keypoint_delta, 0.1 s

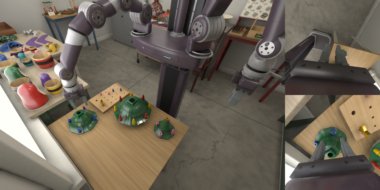R -348 555 481, -1 100 0, 90 1 43, 50. L 381 378 364, -1 100 1, -57 0 -82, 22. Base. Camera 1429, 1 70 71, 100 -1 0

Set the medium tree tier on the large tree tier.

R501489479512500494493499509 L500500500 B500500500
